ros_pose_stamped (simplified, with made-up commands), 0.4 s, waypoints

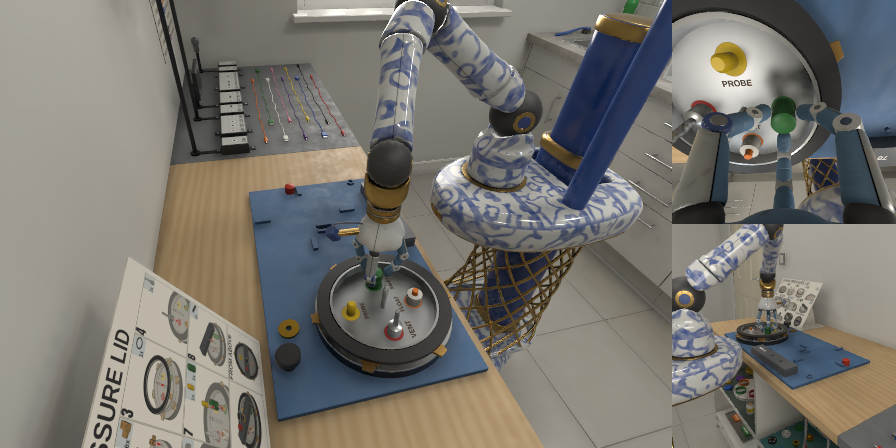R 455 219 77, 0 0 -100, -55 -84 0, 34, tips 0 -25 147, 22 12 146, -22 13 146. Base. Camera 675 701 639, -20 -74 -64, -97 25 3
pose: {position: {x: 0.4553, y: 0.2194, z: 0.0766}, orientation: {x: -0.958, y: 0.285, z: 0.002, w: 0.001}}
gripper: {position: 0.0344}
thumb: {thumb_x: 0.0000, thumb_y: -0.0252, thumb_z: 0.1465}
index: {index_x: 0.0216, index_y: 0.0125, index_z: 0.1464}
middle: {middle_x: -0.0220, middle_y: 0.0127, middle_z: 0.1464}
base: {forward: 0.0000, left: 0.0000, turn_left: 0.000}

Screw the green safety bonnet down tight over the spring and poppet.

pose: {position: {x: 0.4552, y: 0.2195, z: 0.0767}, orientation: {x: -0.958, y: 0.287, z: 0.002, w: 0.002}}
gripper: {position: 0.0250}
thumb: {thumb_x: 0.0000, thumb_y: -0.0207, thumb_z: 0.1465}
index: {index_x: 0.0176, index_y: 0.0104, index_z: 0.1464}
middle: {middle_x: -0.0185, middle_y: 0.0107, middle_z: 0.1464}
